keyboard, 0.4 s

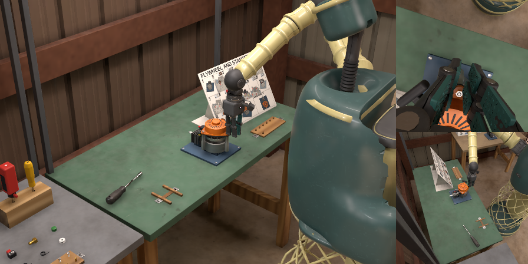R 152 1142 1976, 1 100 -1, -63 0 -78, 15. Base. Camera 1279, 0 50 86, 100 0 0

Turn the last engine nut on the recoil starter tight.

> f1 s13 x1 B 0 0 -0.1
